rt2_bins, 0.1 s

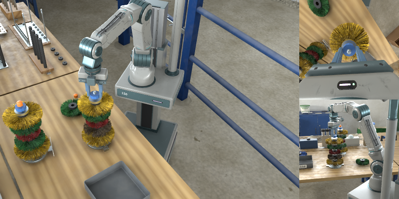R 563 -50 1094, -1 -1 -100, -23 97 0, 40. Base. Camera 1478 436 1944, -73 -20 -65, -30 95 5

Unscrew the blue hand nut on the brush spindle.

0 128 128 128 128 127 172 253 128 128 128
